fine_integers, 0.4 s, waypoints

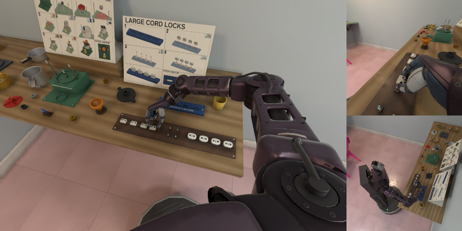R 446 -77 32, -53 38 -76, 56 83 3, 15, tips 12 20 105, 13 59 106, 5 37 62, -8 34 55, -18 33 49. Base. Head -22 54. Camera 118 -30 549, 54 -22 -81, -38 -93 0
44633,-7744,3244,-7028,-23586,-2921,1543,1222,1962,10460,1292,5867,10557,540,3662,6204,-826,3356,5477,-1821,3306,4878,0,0,0,-3887,9506

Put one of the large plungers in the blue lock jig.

44826,-7335,3332,-7041,-23587,-2918,1571,1230,1958,10453,1193,5930,10543,538,3665,6194,-827,3361,5544,-1823,3306,4997,-2,1,0,-3880,9505
